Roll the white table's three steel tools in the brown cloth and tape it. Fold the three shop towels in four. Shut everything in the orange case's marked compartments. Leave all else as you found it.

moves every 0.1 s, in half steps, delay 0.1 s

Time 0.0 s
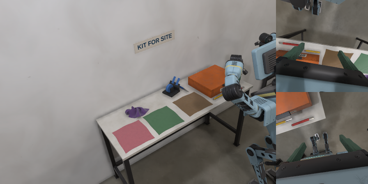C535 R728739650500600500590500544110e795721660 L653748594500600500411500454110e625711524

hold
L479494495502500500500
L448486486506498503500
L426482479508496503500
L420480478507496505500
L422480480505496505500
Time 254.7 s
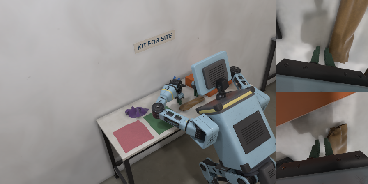C535 R596800642489599495548500412016e678757653 L555800621511599505547499412016e507760556

R505472491 L506472489
R506474485 L509474483
R512476477e509480497 L512476476
R514482472 L513482470
R517490466 L516488464
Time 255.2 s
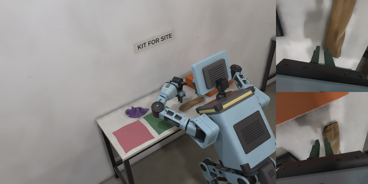C535 R598792638489599495548500412016e678753652 L557793616511599505547499412016e507757555

R520498465 L518498462
R519502467 L520502463
R517504468 L517504466500500500500e492494487
R512502476e506496499 L512502476
R506502485 L508502485
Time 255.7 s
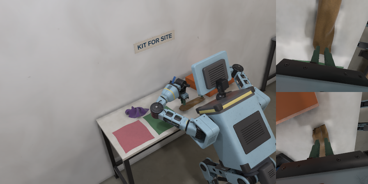C535 R603792629489599495548500412016e682752652 L562793607511599505547499412016e504755551

hold
L500502498500500500500
hold
hold
R498520502 L500520498
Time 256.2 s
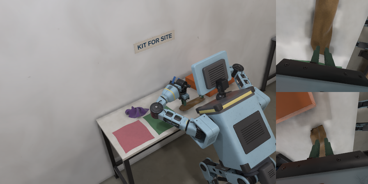C535 R603792628489599494548500412016e682752652 L563793606511599505547500412016e504755550

R497536506 L500538498
R497530506 L498530500
L500510500
hold
hold
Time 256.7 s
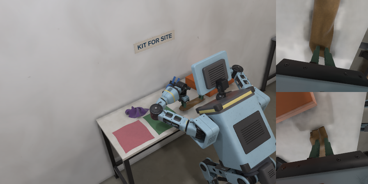C535 R603797628489599494548500412016e682755652 L563798605511599505547500412016e503758550

hold
L500502500
R500504500 L500504500
R500510500 L500510500
R500512500 L500512500
R500512500 L500512500
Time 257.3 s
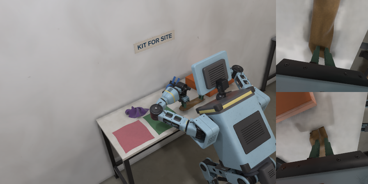C535 R603799628489599494548500412016e682755653 L563799605511599505547500412016e503758550

R500510500 L500510500
R500512500 L500512500
R500498500 L500500500
hold
hold
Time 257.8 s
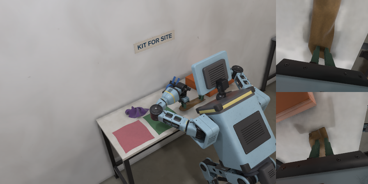C535 R603800628489599495548500412016e682756653 L563800605511599506547500412016e503759550

hold
hold
hold
R497494508 L497494508
R492488513 L494488515
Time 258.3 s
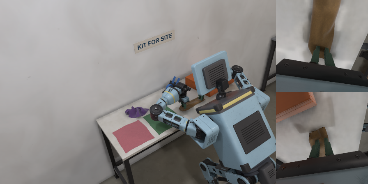C535 R602800629489599494548500412016e682756653 L562800606511599505547500412016e503759550

R491490517 L491490521
R491498519 L489496521
R492506515 L491504517
R494510511 L494508513
R497510506 L497508508
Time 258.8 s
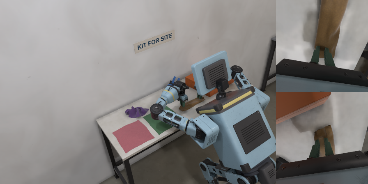C535 R600799633489599494548500412016e681756653 L560799611511599505547500412016e504759552

R500508502 L500504502
hold
hold
L500500500
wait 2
R500502500 L500502500
R498504500 L500504500
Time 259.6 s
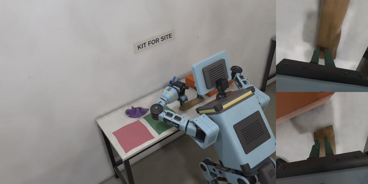C535 R600800633489599494548500412016e681757653 L560800611511599505547500412016e504759552

R498506500 L500506500
R500506500 L500506500
R500506498
R500504500500500498496 L500506500500498500496
R500504500 L500504500
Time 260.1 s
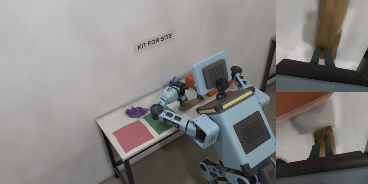C535 R600801633489599495548500412016e681757653 L560800611511599506547500412015e504760552

L500504500
hold
R500504500500500500494 L500504500500500502494
R500504500500500500494 L500506500500500502494
R500508500 L500506502500502500495
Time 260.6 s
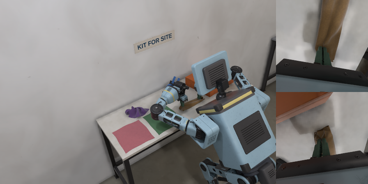C535 R600801633489599495548501412004e680757653 L560800611510599506548500412002e504759552

hold
R500506500
hold
R500504500 L500504500
hold
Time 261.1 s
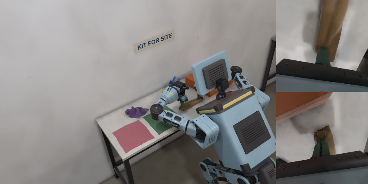C535 R600801633490599495548500412004e680757653 L560800611510599506547500412000e504760552

R500506500498500500495 L500504500
hold
R500504500
L500506500
hold
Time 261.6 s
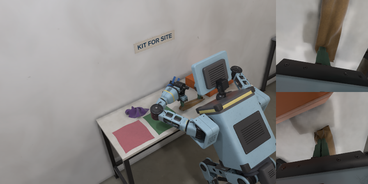C535 R600801633490599494548500412002e680757653 L560801611510599506547500412000e504760552

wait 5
L500496502498498500514
L502490502498498500519
L506492503501500496500
R500502500 L508496503503500492509
L508498503505500493500
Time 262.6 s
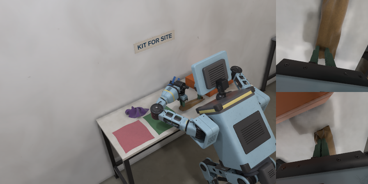C535 R600801633490599494548500412002e680757653 L561799611512599506548499412026e504760552

L510500503505500493500
L508504503
L502506502
hold
L500502500
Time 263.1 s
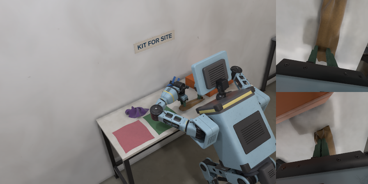C535 R600801633490599494548500412002e680757653 L562800612516598509548500412027e504761552

hold
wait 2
L500504500
hold
L500506500
hold
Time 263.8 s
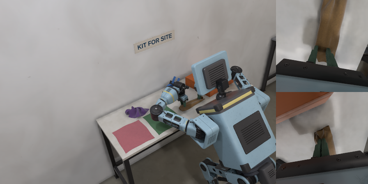C535 R600801633490599494548500412002e680757653 L562800612516598509548500412027e504761552

hold
L500506502500500500495
hold
hold
L500506500
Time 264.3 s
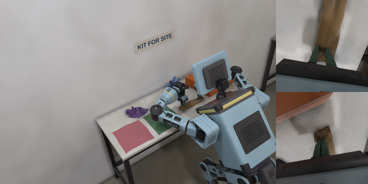C535 R600801633490599494548500412002e680757653 L562800612516598509548500412022e504761552

L500506500500500500495
hold
L500508500500500500495
hold
L500506500500500500494
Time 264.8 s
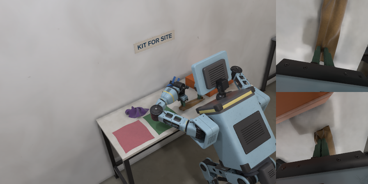C535 R600801633490599494548500412002e680757653 L562800612516598509548500412012e504761552

L500506500500500500494
hold
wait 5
L500508500
hold
L500506500
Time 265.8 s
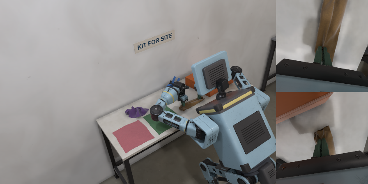C535 R600801633490599494548500412002e680757653 L562800612516598509548500412005e504761551

hold
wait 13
L500508502
hold
L500506500
hold
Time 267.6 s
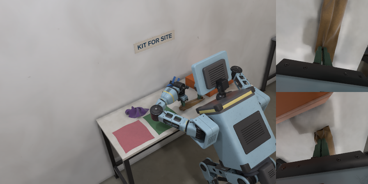C535 R600801633490599494548500412002e680757653 L562800612516598509548500412005e504761551

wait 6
L500508500
hold
hold
L500506502
hold
hold
hold
